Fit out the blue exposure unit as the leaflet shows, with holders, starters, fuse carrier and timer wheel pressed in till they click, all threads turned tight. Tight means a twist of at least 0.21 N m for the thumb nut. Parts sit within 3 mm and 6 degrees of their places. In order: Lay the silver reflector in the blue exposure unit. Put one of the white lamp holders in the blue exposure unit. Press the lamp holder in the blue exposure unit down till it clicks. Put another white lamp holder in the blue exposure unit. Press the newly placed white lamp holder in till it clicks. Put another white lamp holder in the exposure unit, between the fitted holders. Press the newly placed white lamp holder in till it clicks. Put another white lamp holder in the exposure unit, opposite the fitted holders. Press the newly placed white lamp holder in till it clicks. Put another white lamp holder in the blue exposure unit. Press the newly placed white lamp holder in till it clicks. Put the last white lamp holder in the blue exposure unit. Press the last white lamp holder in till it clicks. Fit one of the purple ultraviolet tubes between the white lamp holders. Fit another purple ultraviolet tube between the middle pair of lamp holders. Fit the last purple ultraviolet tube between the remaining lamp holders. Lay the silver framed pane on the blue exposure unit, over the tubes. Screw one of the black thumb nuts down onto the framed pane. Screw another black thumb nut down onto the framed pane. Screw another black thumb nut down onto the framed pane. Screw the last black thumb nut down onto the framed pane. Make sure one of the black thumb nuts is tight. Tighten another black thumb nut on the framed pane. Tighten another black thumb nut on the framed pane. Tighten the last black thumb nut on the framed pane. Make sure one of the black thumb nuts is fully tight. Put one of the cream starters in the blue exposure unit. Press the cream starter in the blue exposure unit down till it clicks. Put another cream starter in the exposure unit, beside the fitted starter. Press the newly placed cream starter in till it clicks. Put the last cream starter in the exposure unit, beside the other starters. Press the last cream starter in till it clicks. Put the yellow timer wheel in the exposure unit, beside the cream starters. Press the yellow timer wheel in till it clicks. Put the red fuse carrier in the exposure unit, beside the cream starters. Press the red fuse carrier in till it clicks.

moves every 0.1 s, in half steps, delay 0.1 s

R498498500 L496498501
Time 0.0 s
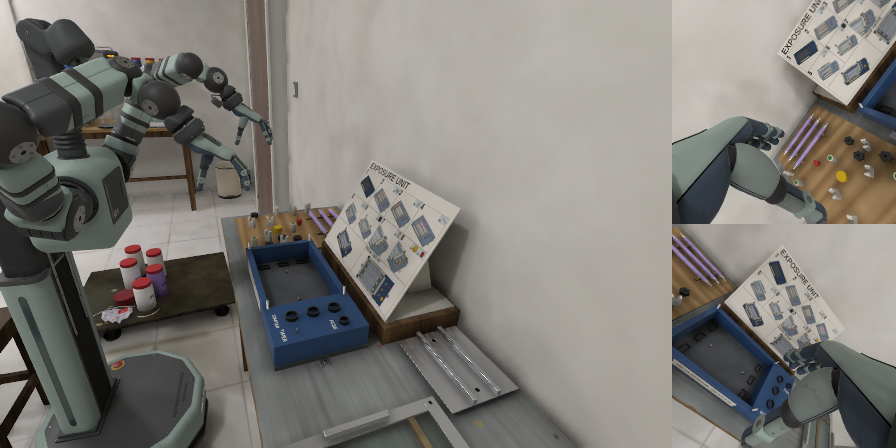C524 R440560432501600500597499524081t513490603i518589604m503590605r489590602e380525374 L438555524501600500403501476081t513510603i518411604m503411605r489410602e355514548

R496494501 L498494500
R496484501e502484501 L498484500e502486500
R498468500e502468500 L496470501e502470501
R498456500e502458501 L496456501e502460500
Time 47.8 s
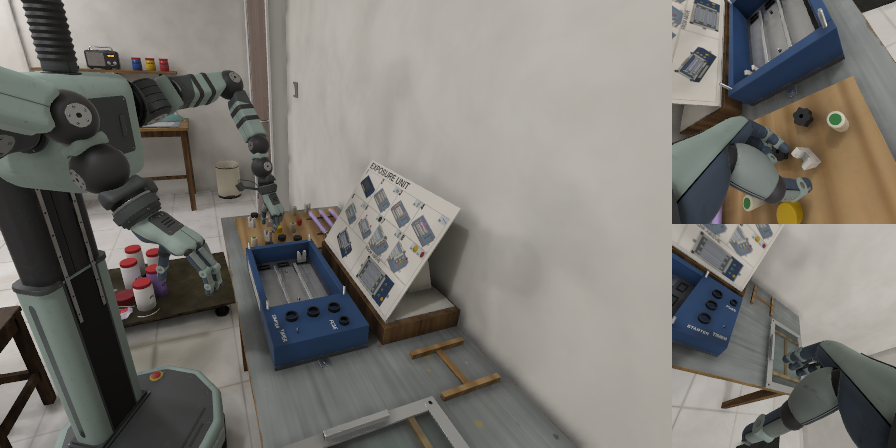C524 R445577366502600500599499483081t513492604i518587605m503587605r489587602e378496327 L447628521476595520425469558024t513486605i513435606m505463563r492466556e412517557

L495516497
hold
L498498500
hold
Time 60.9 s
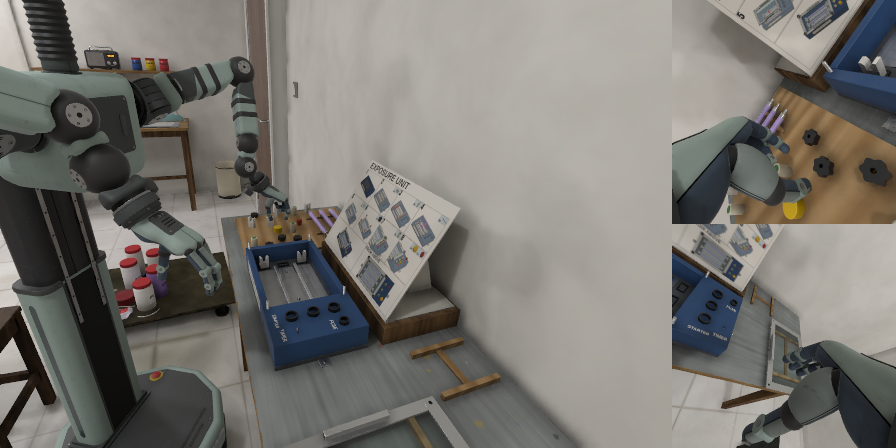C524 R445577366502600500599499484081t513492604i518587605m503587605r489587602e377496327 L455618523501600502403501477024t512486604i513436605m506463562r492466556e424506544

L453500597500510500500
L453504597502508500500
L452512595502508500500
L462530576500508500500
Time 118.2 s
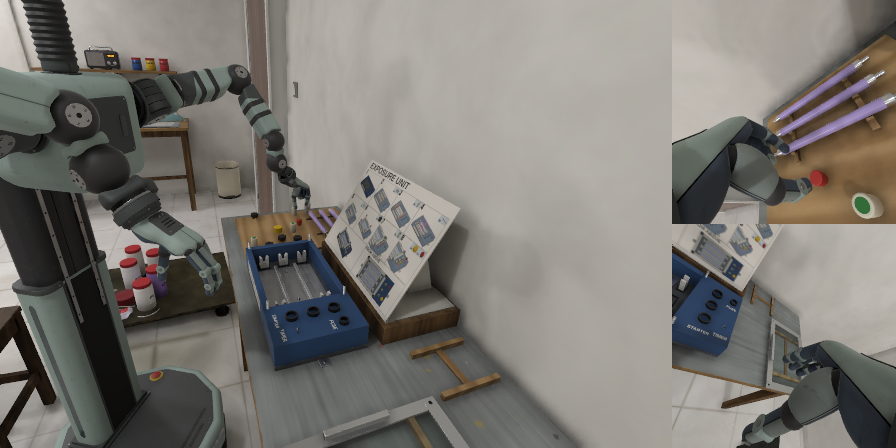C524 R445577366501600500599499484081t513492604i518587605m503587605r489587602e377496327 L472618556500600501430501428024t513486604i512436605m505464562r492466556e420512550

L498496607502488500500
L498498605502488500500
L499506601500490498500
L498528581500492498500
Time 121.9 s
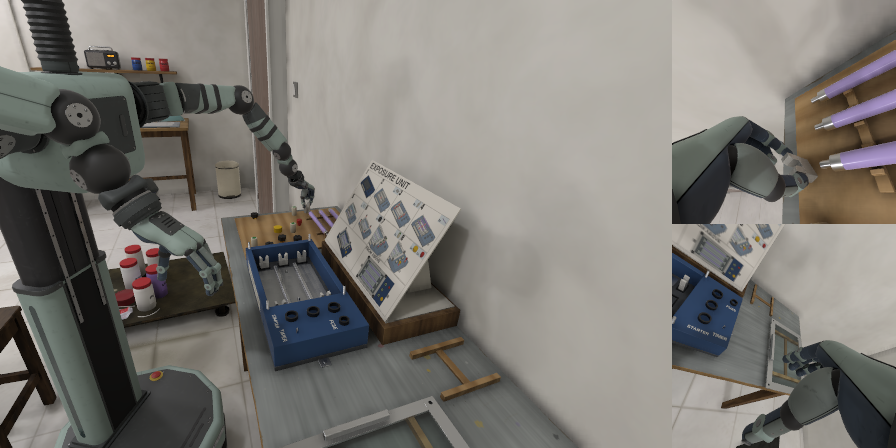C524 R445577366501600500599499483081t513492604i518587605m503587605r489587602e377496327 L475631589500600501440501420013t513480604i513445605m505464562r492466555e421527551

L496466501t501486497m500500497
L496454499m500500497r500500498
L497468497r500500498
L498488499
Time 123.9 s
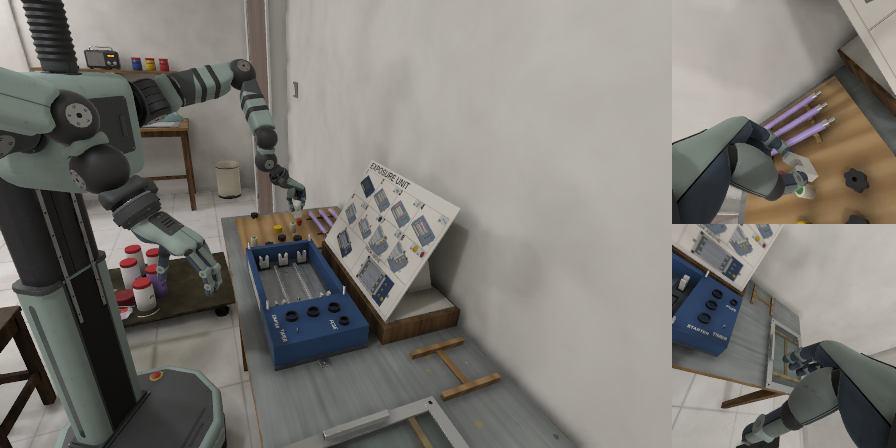C524 R445577366501600500599499483081t513492604i518587605m503587605r489587602e377496327 L471611526507600496425503434012t513479605i514446606m506462553r492464547e427508541

L507496396497508497500
L511498397497508497500
L513500398499510496500
L513500396497510497500t504478493i502520492
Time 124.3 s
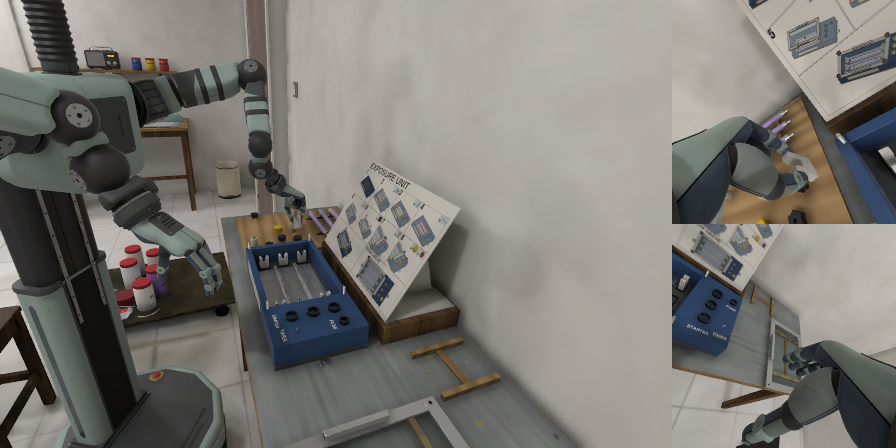C524 R445577366501600500599499483081t513492604i518587605m503587605r489587602e377496327 L474611502510599494420504440012t513479605i514446606m506462553r492464547e439508522

L513500396497510495500e524516416
L511500395497510495500e518518418
L512498401497508497500e511514424
L512496419497508497500e506512437
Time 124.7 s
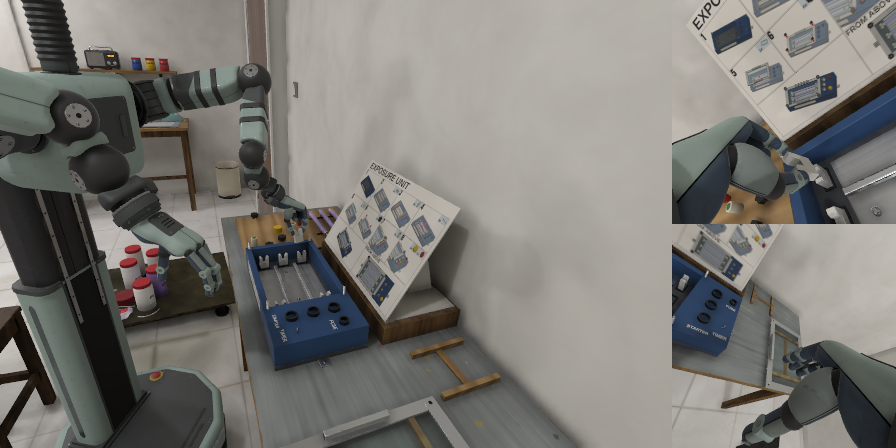C524 R445577366502600500599499483081t513492604i518587605m503587605r489587602e377496327 L477611479512599491416506446012t515479605i514446606m506462553r492464547e444511503

L510496436497508495500e502508454
L510494444495506495500e502512463
L509496442495506495500
L506502429498508499500
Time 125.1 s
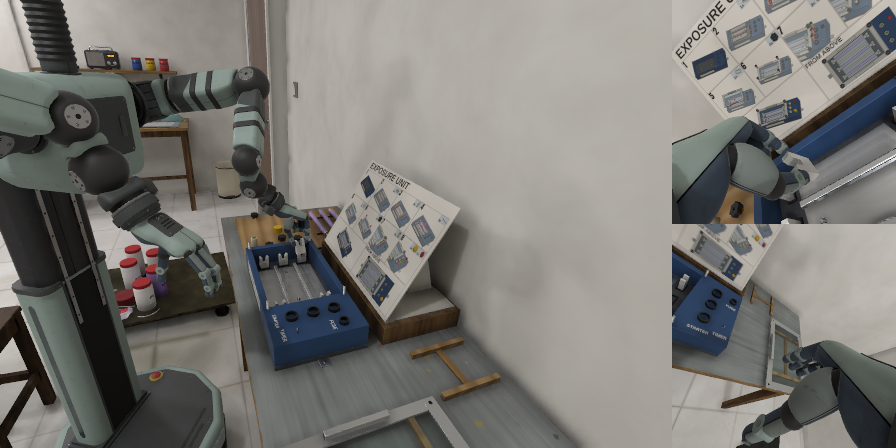C524 R445577366501600501599499483081t513492604i518587605m503587605r489587602e377496327 L480610462515598488414507450012t515479605i514446606m506462553r492464547e445513491

L506506412500508500500
L508508402500508498500
L511514399497510497500
L514532409495512495500t501478493
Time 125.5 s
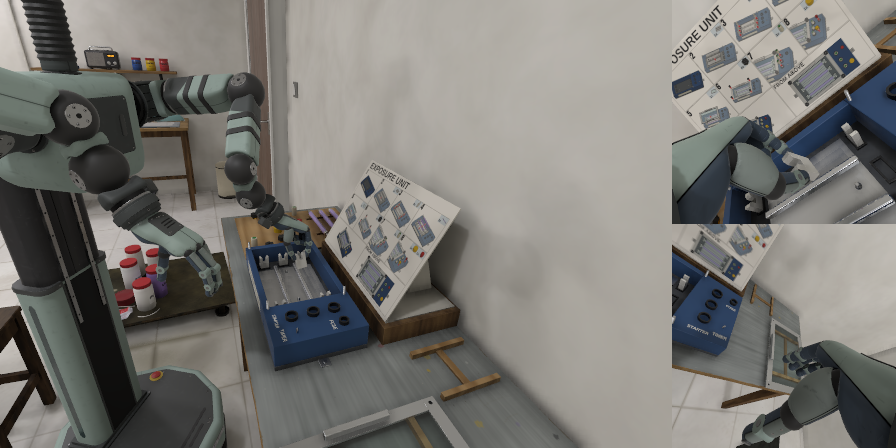C524 R445577366501600500599499483081t513492604i518587605m503587605r489587602e377496327 L482611443515598486411507455012t515479605i514446606m506462553r492464547e443516477

L514552427492510492500
L507564459492508494500
L502564489
L499542502500502498500
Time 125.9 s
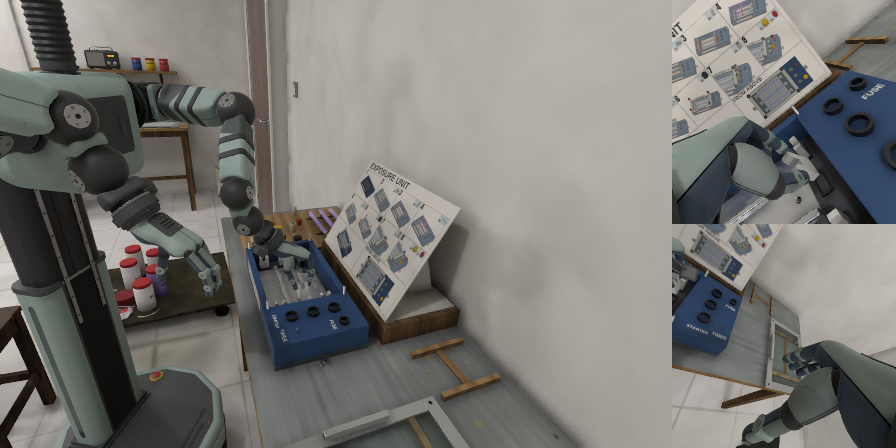C524 R445577365502600501599499484081t513492604i518587605m503587605r489587602e378496327 L485622427518597481408509462012t515479605i514446606m506462553r492464547e440528466

L499512502500502498500
hold
hold
hold
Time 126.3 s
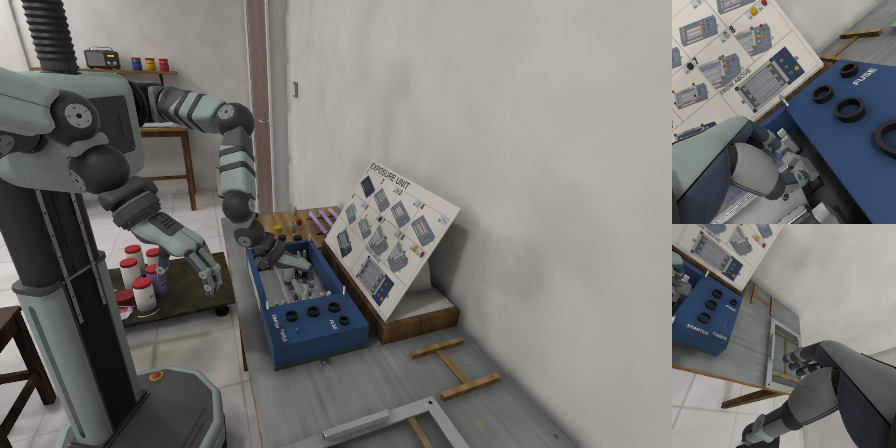C524 R445577366501600501599499484081t513492604i518587605m503587605r489587602e378496327 L485627426518596481408510463012t515479605i514446606m506462553r492464547e439532465

hold
L499500506t500478493
L500500508
hold
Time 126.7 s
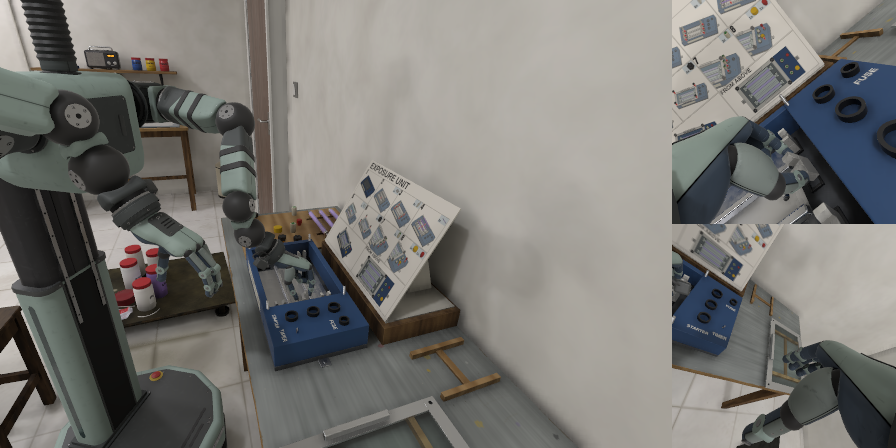C524 R445577366502600501599499483081t513492604i518587605m503587605r489587602e378496327 L485628427518596481408510463012t514479605i514446606m506462553r492464547e439532465

hold
L494500501502502500500
L492504502503504497500
L495506503501504498500
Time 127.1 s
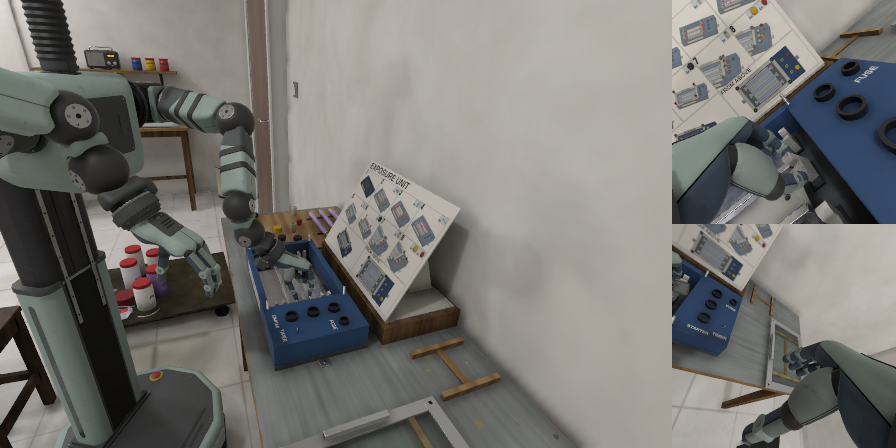C524 R445577366501600501599499484081t513492604i518587605m503587605r489587602e378496327 L485628427518597481407511464012t513479605i514446606m506462553r492464547e439532465

L497506503500502500500
L493502506
L489500507499500502500
L496500509496500511500
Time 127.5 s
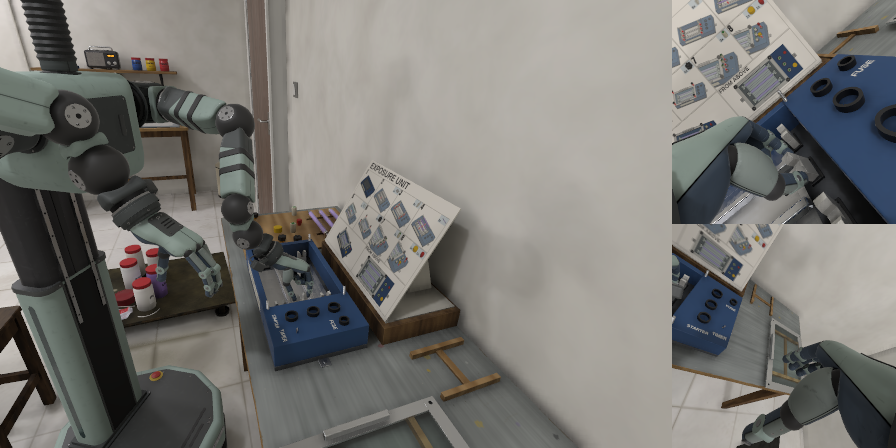C524 R445577366501600501599499483081t513492604i518587605m503587605r489587602e378496327 L484629428518597482407511465012t513479605i514446606m506462553r492464547e439533465

L504502507494502520500
L506500499506502519500
L504498493522502513500
L504498489529500512500
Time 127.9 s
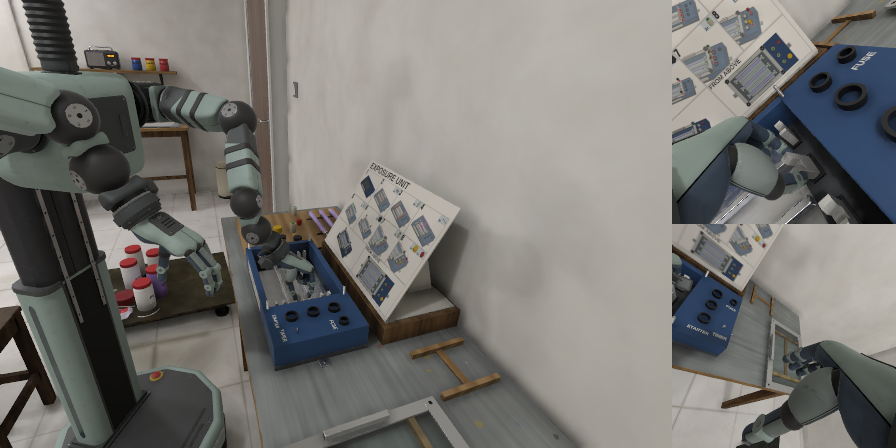C524 R445577366501600500599499484081t513492604i518587605m503587605r489587602e378496327 L485630428507599484406501466012t513478605i514446606m506462553r492464547e440531467

L504500489529500510500
L502502491518500506500
L501502496e489524488
hold
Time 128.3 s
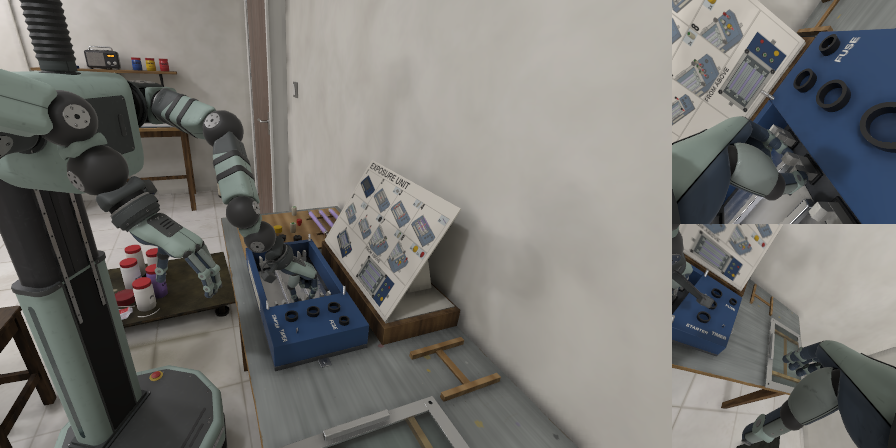C524 R445578365502600501599499483081t513492604i518587605m503587605r489587602e377496327 L486630426500600501406501466012t513478605i514446606m506462553r492464547e434536457

hold
hold
L498498500
Lt502484496i502516495
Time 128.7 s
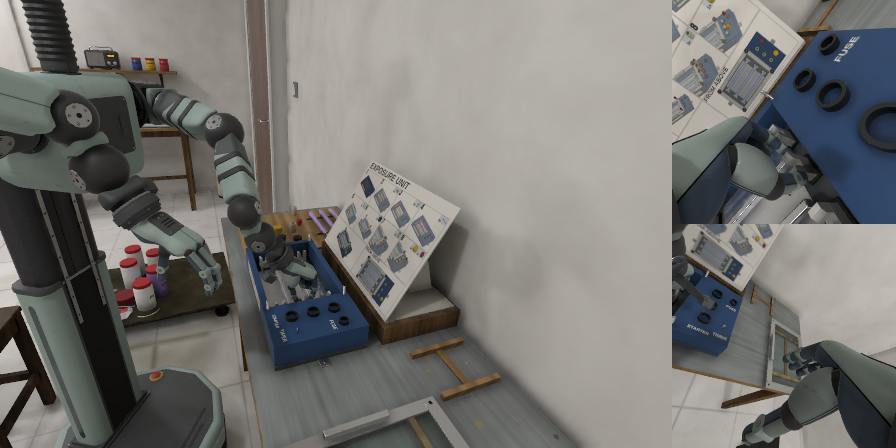C524 R445577366501600500599499484081t513492604i518587605m503587605r489587602e378496327 L486630426500600501406501466012t513478605i514446606m506462553r492464547e435537457

Lt500495499i500506499
Lt500501500i500499500
hold
Lt500501500i500499500
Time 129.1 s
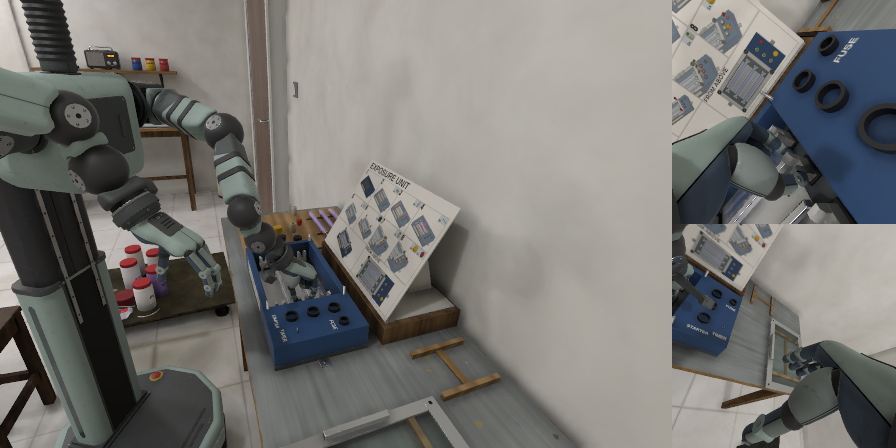C524 R445577366502600501599499483081t513492604i518587605m503587605r489587602e378496327 L486630426500600501406501466014t513480605i513444606m506462553r492464547e434537457

hold
Lt500503500i500498500
Lt500505499i500494499m500501503r500501502
Lt500504499i500495499m500501506r500502505
Lt500501500m500502506r500502506
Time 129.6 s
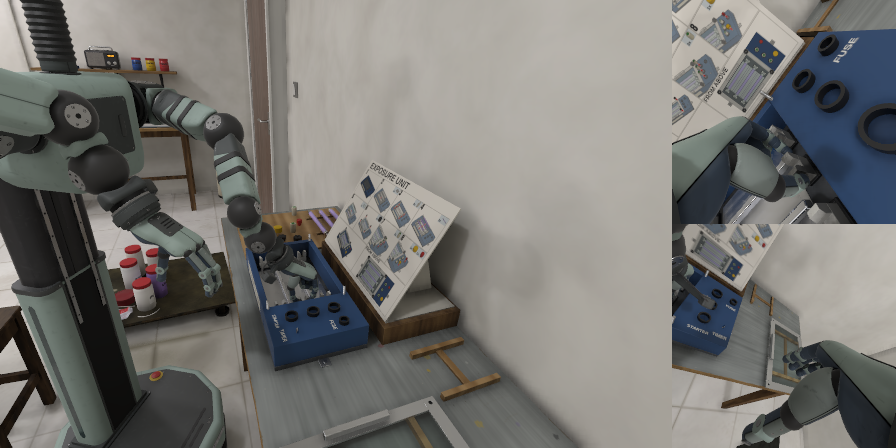C524 R445577366501600501599499483081t513492604i518587605m503587605r489587602e378496327 L486630426500600501406501466018t513482605i513442606m506462553r492464547e434537457

Lt500499500i499500500m500501506r500501505
L499490502r500500504
L499482502m500500503
L497476503t500499500
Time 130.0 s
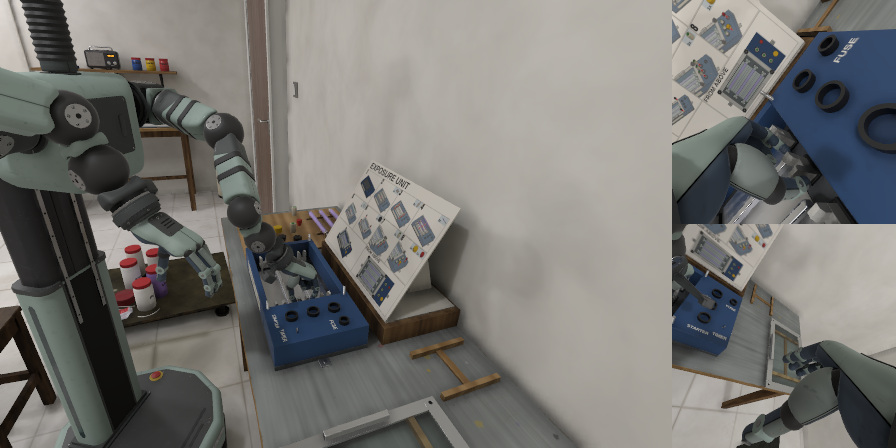C524 R445577366501600501599499484081t513492604i518587605m503587605r489587602e378496327 L486630426500600501406501466020t513484604i512439605m506464561r492466554e435537457

L495478505500498498500
L495486505
hold
hold
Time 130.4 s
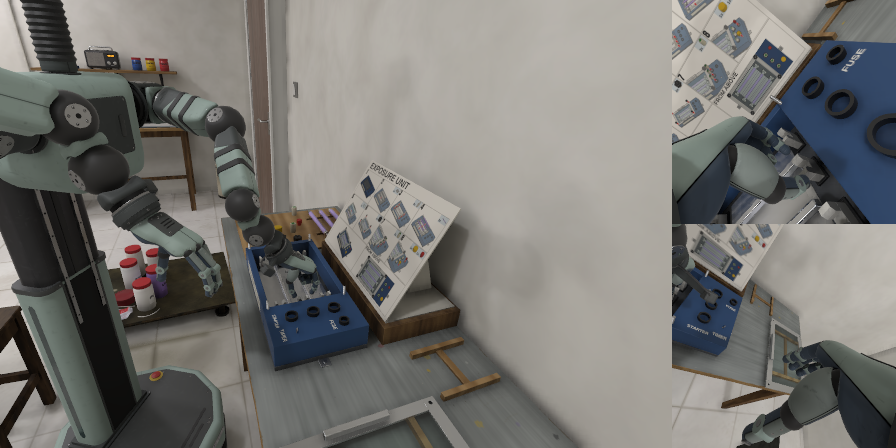C524 R445577366502600501599499484081t513492604i518587605m503587605r489587602e378496327 L485626426501600501406501465019t513483604i512439605m506464562r492466555e436533458

hold
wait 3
L496500501
hold
hold
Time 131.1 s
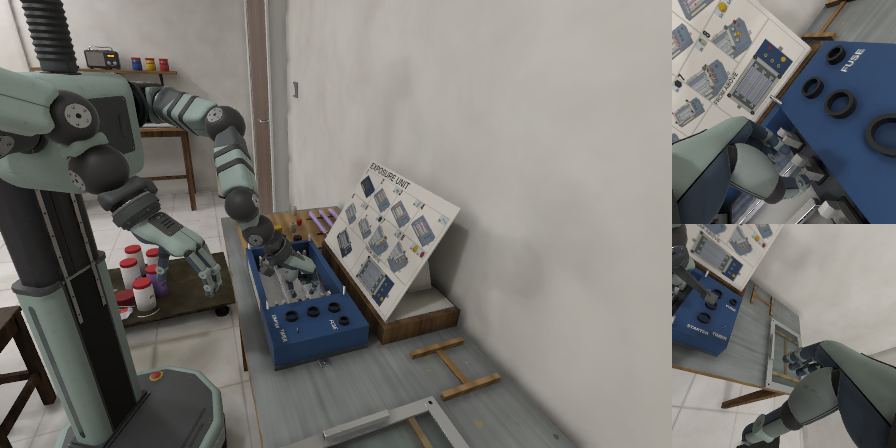C524 R445577366501600501599499484081t513492604i518587605m503587605r489587602e378496327 L485626426501600501406501465019t513483604i512439605m506464562r492466555e435533458

hold
Lt499497500i500504500
Lt499494500i500507500
L499500502500498500500t500491500i501510500
Lt500493500i500506500
L497498503t500496500i500505500
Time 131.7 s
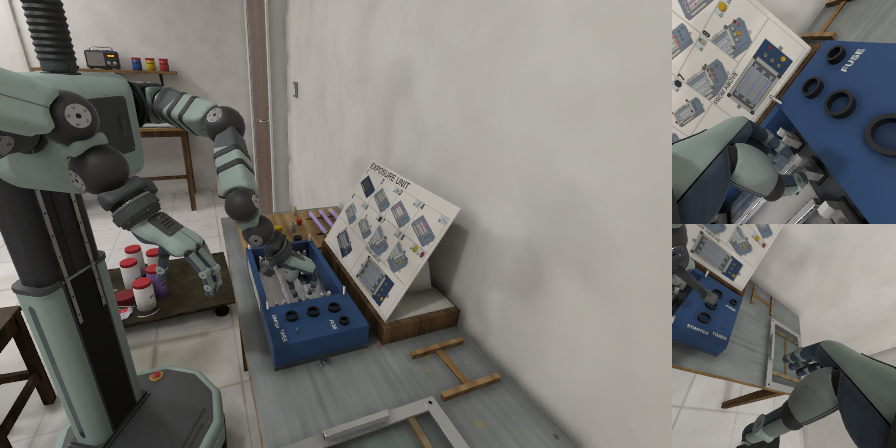C524 R445577366502600501599499484081t513492604i518587605m503587605r489587602e378496327 L485626426501600501406501465011t512478604i513445605m506464562r492466555e435534458

Lt500497500
Lt500497499i501506498
Lt502485495i503516494m500500498r500500498
L499502502t500499500i500499500m499500500r500500501
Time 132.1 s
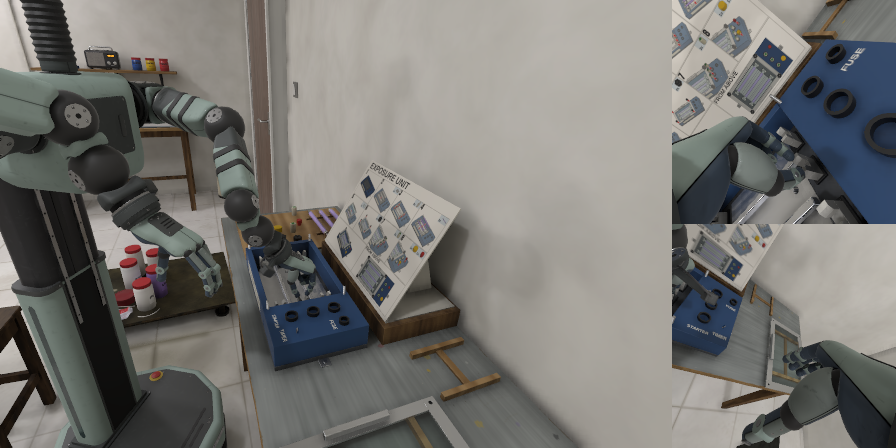C524 R445577366502600501599499483081t513492604i518587605m503587605r489587602e378496327 L485626426501600501406501465003t513473604i513450605m506464562r492466555e435534457

L499504502t500495499i500504499r500501500
L499508502t500495499i500504499m500500497r500500498
L499512502t501487495i502513494m500500497
L497516505t499505502i499493502m500500501r500500501
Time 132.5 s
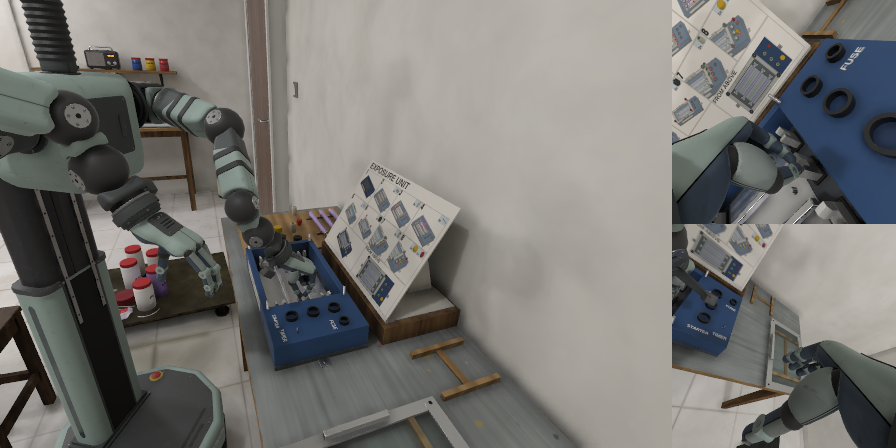C524 R445577366502600501599499484081t513492604i518587605m503587605r489587602e378496327 L485627425501600501407501465000t513467603i514456603m505464561r492466555e435534457

L499520506t499507502m500500502
L499520506t499509503
L497522505t499508503m500500501
Lt498508503
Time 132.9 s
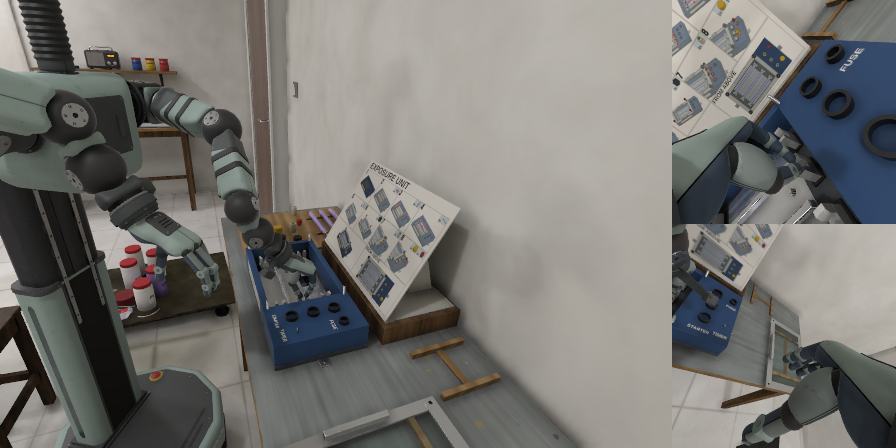C524 R444577366502600501599498483081t513492604i518587605m503587605r489587602e378496327 L486627425502600500407502464000t513468603i514453604m505464561r492466555e435535457

Lt499509502i499495501
Lt499509502i499496501
hold
Lt499511502i499494501
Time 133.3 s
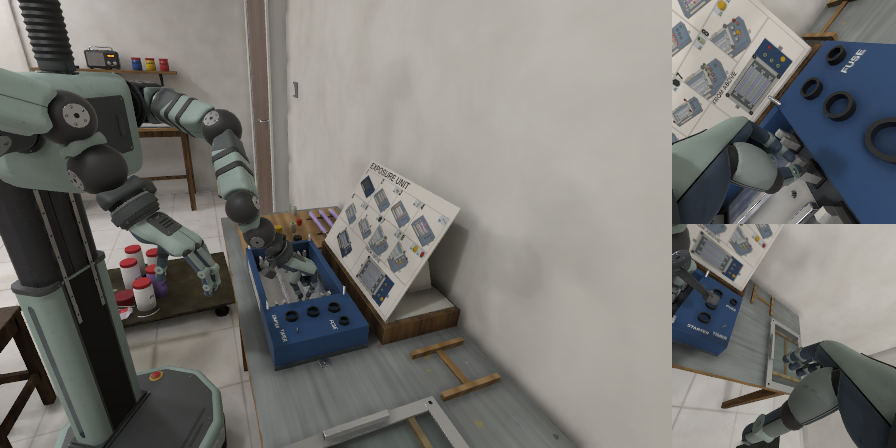C524 R444577366502600501599498484081t513492604i518587605m503587605r489587602e378496327 L486627425502600500407502464000t513470604i513451605m505464562r492466556e435535457

L493514504t499516502i499490501
L495504503t500521501i499485500
L494490499t500522501i500491500
L492472500t500520500i500498499
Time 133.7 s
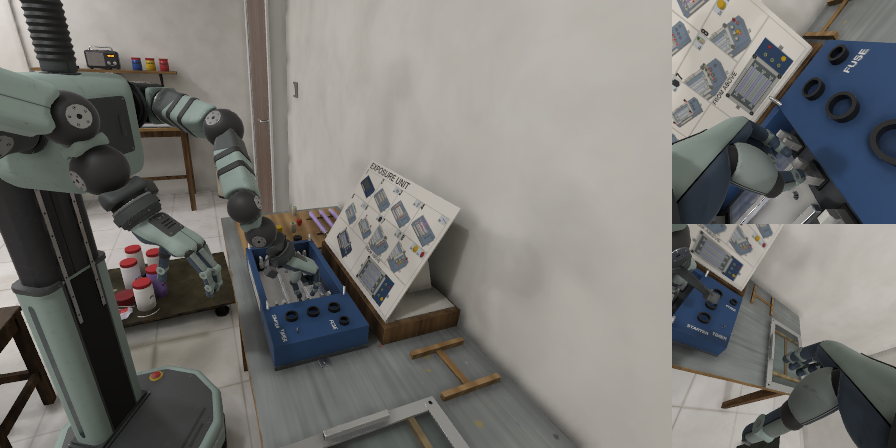C524 R445578366501600501599499484081t513492604i518587605m503587605r489587602e378496327 L486627426501600501407501464016t512481605i513440606m505464562r492466556e435535457

L495442505501500496500t500499500i500502500
L496428517t500491500
L499434548501500496500
L502448580501500496500t500493499
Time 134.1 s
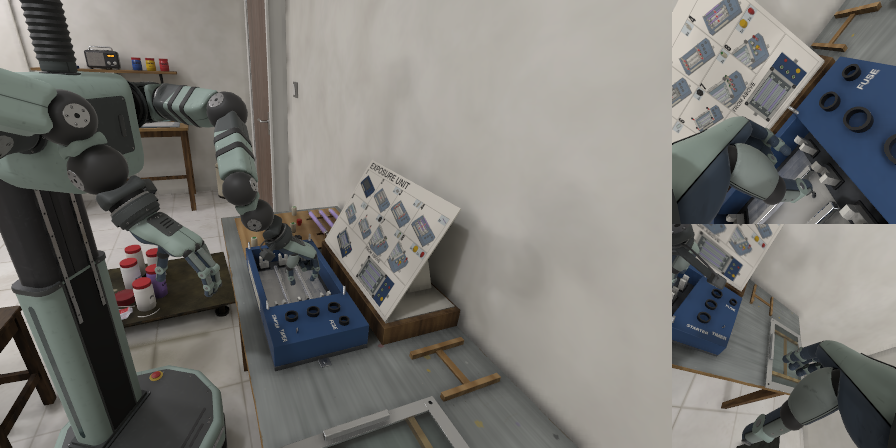C524 R444577365502600501599498483081t513492604i518587605m503587605r489587602e377496327 L486615428503600501406503465021t512485605i513440605m505464562r492466556e437526460

L504472596501500496500
L503488602501500496500
L499498584503500497500
L497500566
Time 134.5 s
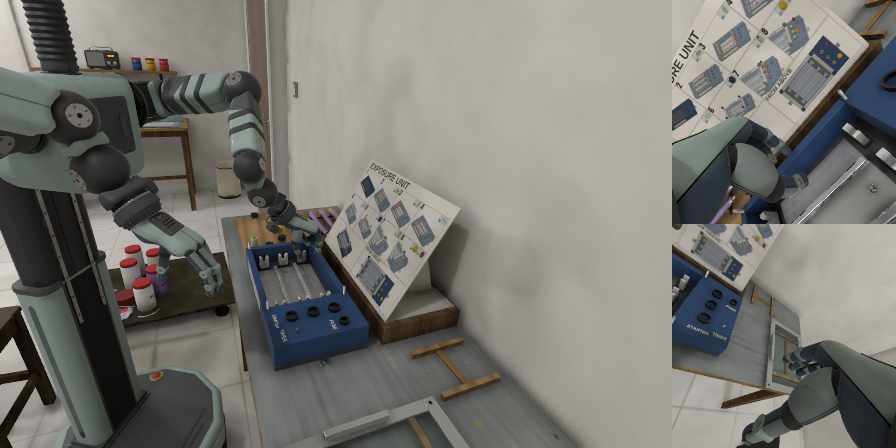C524 R445577366501600500599499484081t513492604i518587605m503587605r489587602e378496327 L487609448507600502407507465016t512480604i513440605m505464562r492466556e442515475

L495504557502498501500e508498543
L496504563502498501500e508500543
L500502580503500497500e505492556
L502500598e503488573
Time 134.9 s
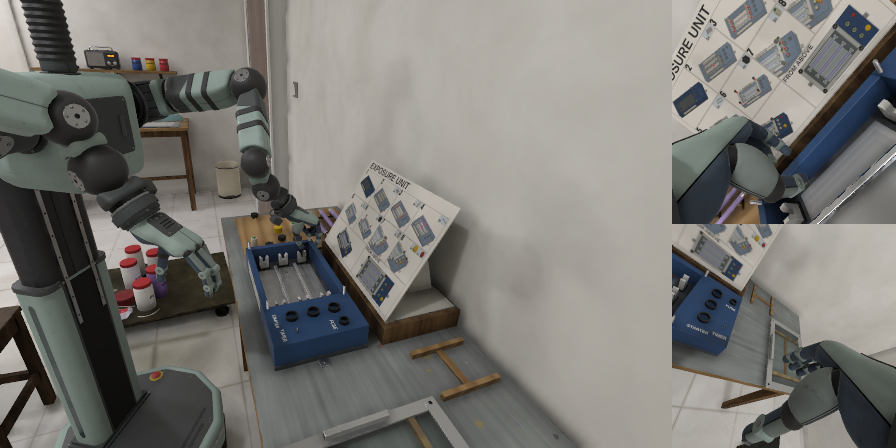C524 R445577365502600501599499483081t513492604i518587605m503587605r489587602e377496327 L486610461507600505407508464016t512480604i513440605m505464562r492466556e444513485

L502500604501500496500e499488582
L502498606501500496500
L501500602501500496500
L501500602501500496500
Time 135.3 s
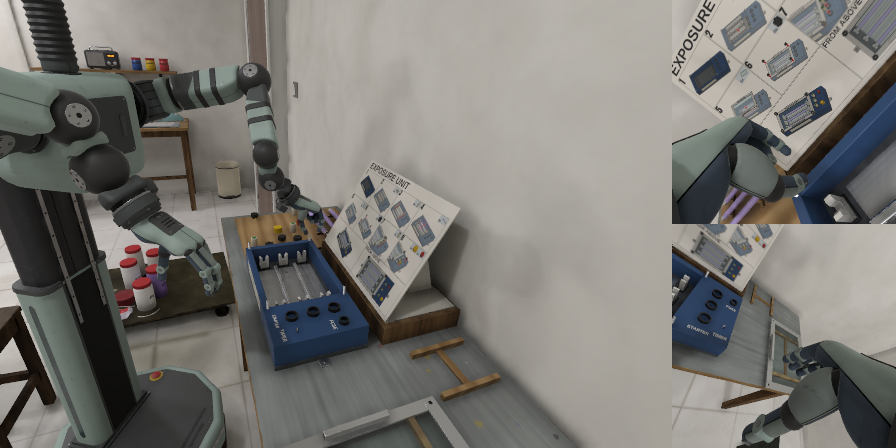C524 R445577366502600500599499484081t513492604i518587605m503587605r489587602e377496327 L487610484510599506407511465016t512480604i513440605m505464562r492466556e444510503

L502500604501500496500
L504500604501500494500
L500506605501500494500
L498510605503500493500
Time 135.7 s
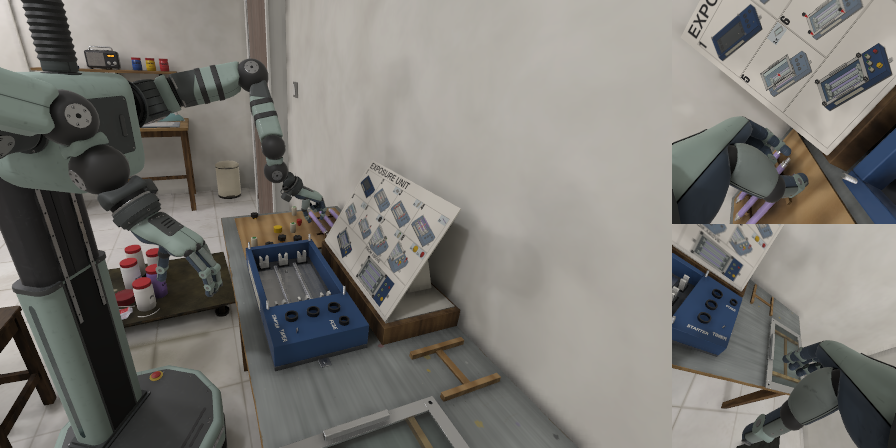C524 R445577366501600501599499484081t513492604i518587605m503587605r489587602e377496327 L488611507514599507408515465016t512480604i513440605m505464562r492466556e439507521

L499514603502500491500
L499520601502500491500
L492528600502500491500
L488536597503500493500
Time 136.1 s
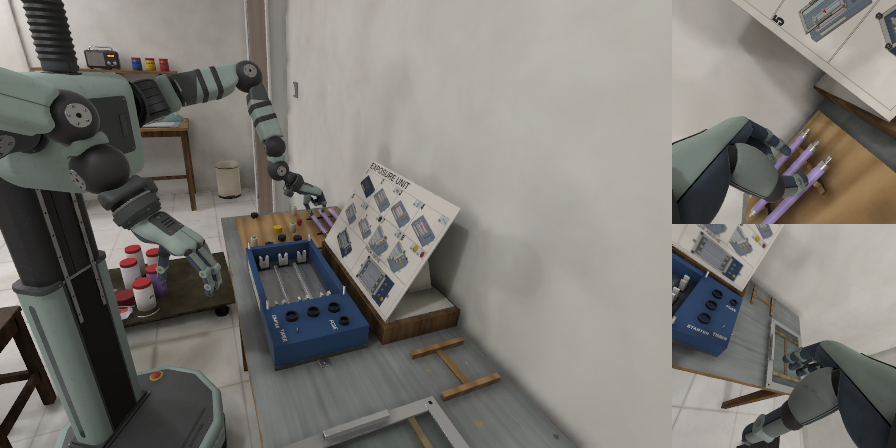C524 R445577366502600500599499484081t513492604i518587605m503587605r489587602e377496327 L488615531519598509409521465016t512480604i513440605m505464562r492466556e432509535

L487540593501500494500
L488540591501500494500
L489542576501500494500
L492542561501502496500
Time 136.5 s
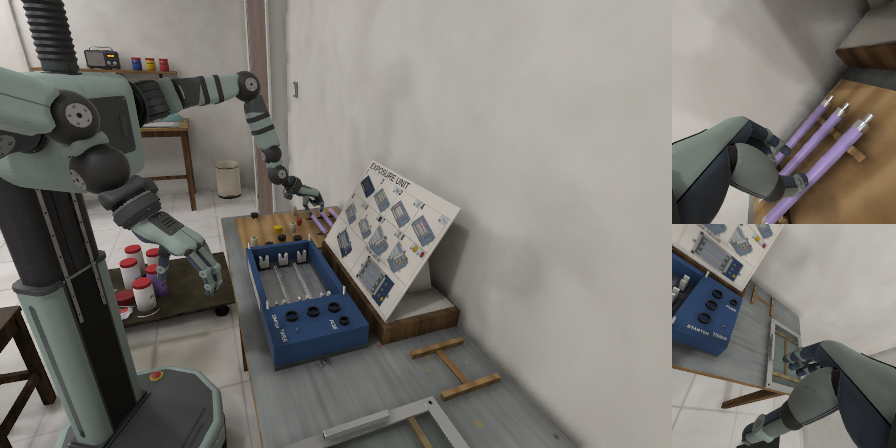C524 R445577366501600500599499484081t513492604i518587605m503587605r489587602e377496327 L486624551523597511410526465016t512480604i513440605m505464562r492466556e429516542

L494526534501502498500
L496506509
hold
hold
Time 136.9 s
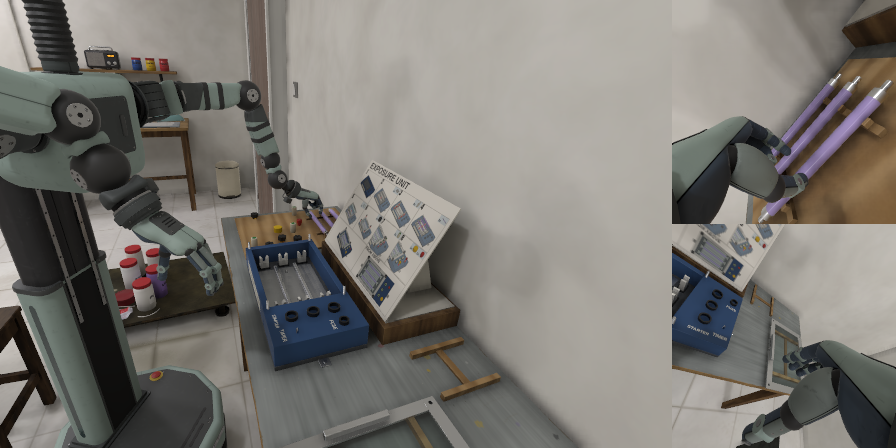C524 R445577366501600500599499483081t513492604i518587605m503587605r489587602e377496327 L485629558525596511410527466016t512480604i513440605m505464562r492466556e429523543

hold
hold
L501498496
hold
hold
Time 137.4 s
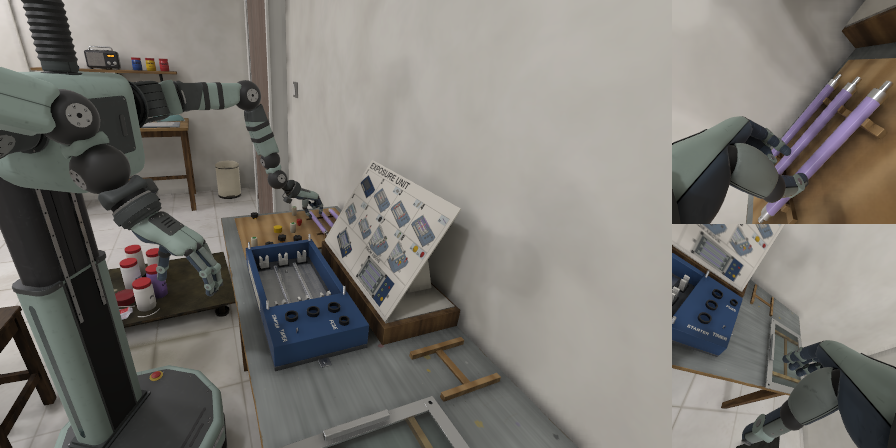C524 R445577366501600500599499484081t513492604i518587605m503587605r489587602e377496327 L485629558525596511410527466016t512480604i513440605m505464562r492466556e429523543

hold
L504510491
L512522481
L511528485
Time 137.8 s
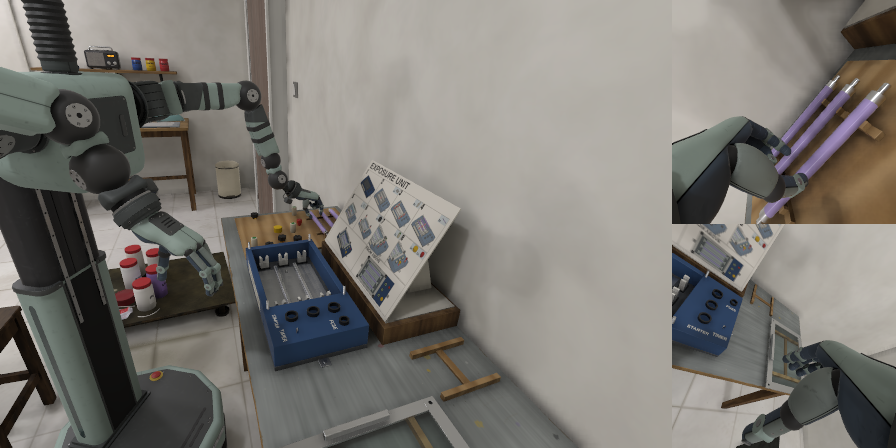C524 R445577366502600500599499484081t513492604i518587605m503587605r489587602e377496327 L486630557525596511410527466016t512480604i513440605m505464562r492466556e429524542

L503526493
L498516499
L498504500500500498500
hold
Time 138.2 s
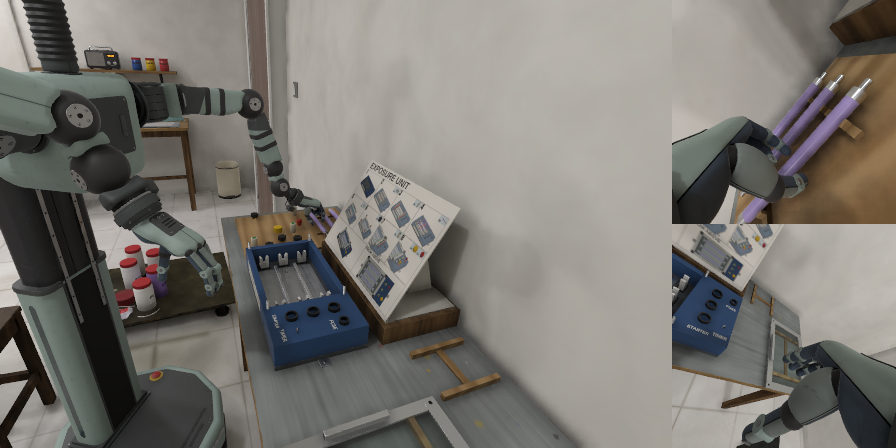C524 R445577366501600500599499484081t513492604i518587605m503587605r489587602e377496327 L488635555525596511410527466016t512480604i513440605m505464562r492466556e431529540

hold
Li500502500
Lt500497500i500505500
L498500499i500505500
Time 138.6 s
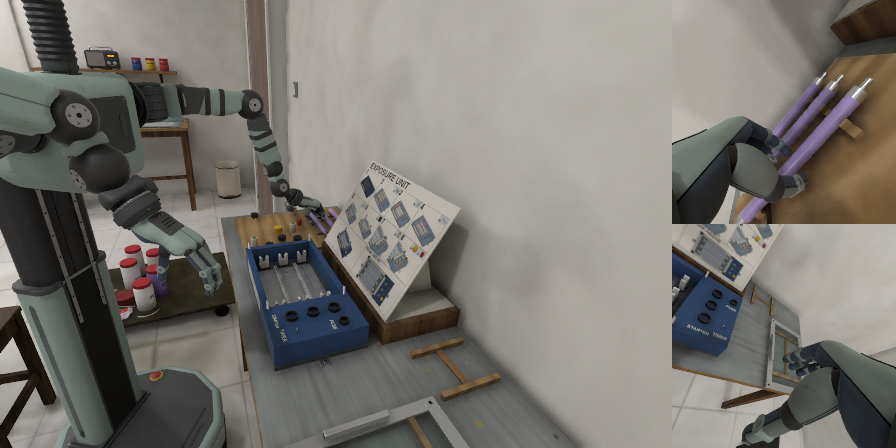C524 R445577366501600500599499483081t513492604i518587605m503587605r489587602e377496327 L488635555525596511410528466015t512480604i513441605m505464562r492466556e431529540

Lt500496500i500505500
Lt500496500i500506500
Li500505500
Lt500497500i500506500
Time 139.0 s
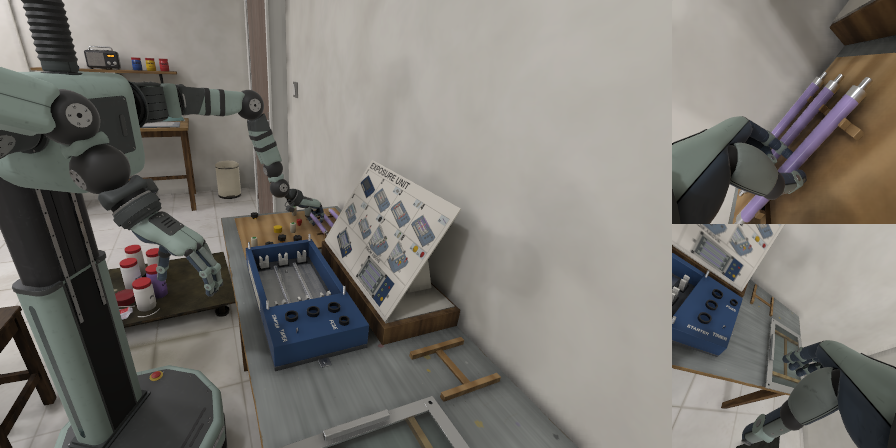C524 R445577366501600500599499483081t513492604i518587605m503587605r489587602e377496327 L488636555525596511410528466008t513476604i513447606m505464562r492466556e431530540

Lt500497500i501506500
Lt500499500i500503499
L498496500t500494498i501507497m500500499r500500499
L498492500t501489497i502512495m500500497r500500497
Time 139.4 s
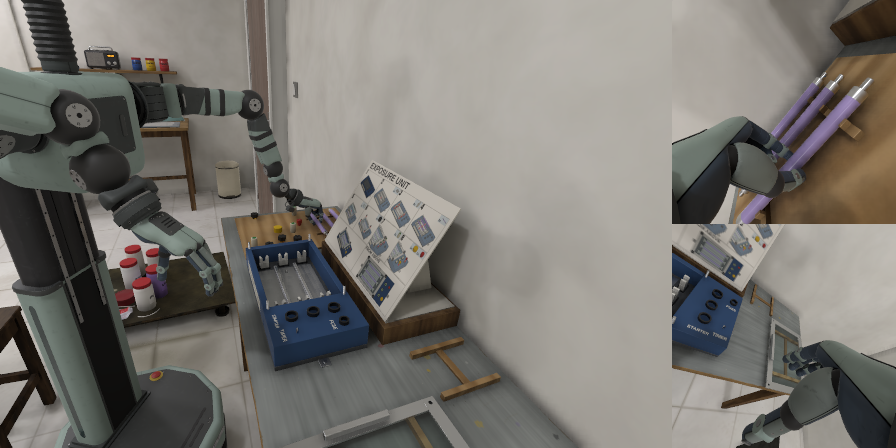C524 R445577366501600500599499484081t513492604i518587605m503587605r489587602e377496327 L488635555525596511410528466006t513475605i513450606m505464562r492466556e431529540

L498484500t501487496i502512495
L498466499t501487496i502512496m500500497
L498454499m500500497r500500498e487460515
L496468501r500500498
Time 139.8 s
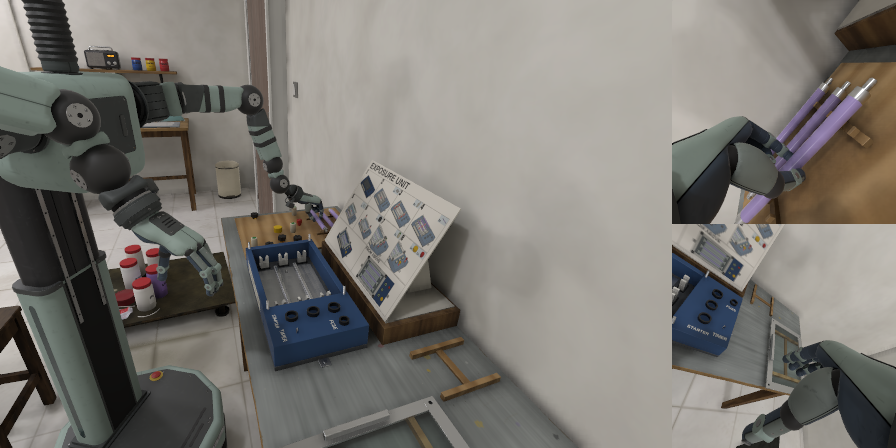C524 R445577366501600500599499483081t513492604i518587605m503587605r489587602e377496327 L488630555525596511410528466005t513474604i513451605m505464559r492466553e431526541

Lm500500497r500500498
hold
Lm500500497r500500498
L499490496
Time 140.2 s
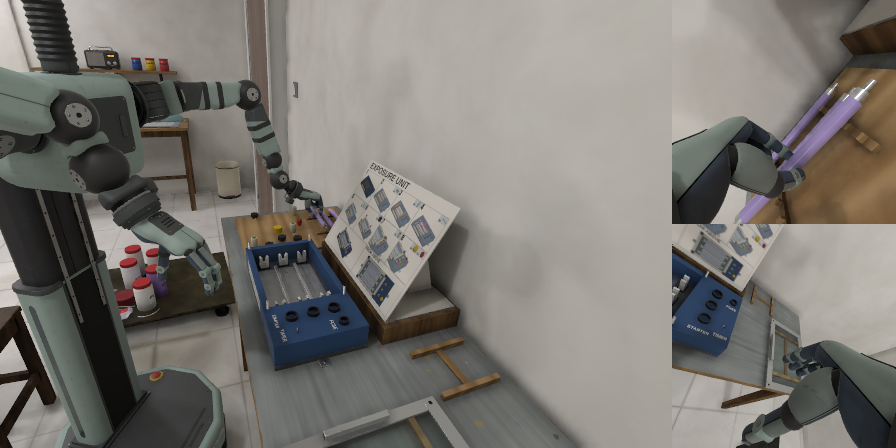C524 R445577366501600500599499483081t513492604i518587605m503587605r489587602e377496327 L487628555525596511410528466005t512474604i513451605m505463556r492466551e429522542

L496454484
L495420468498500500500t502487496m500499498r500499498
L492424438499500502500
L488448412
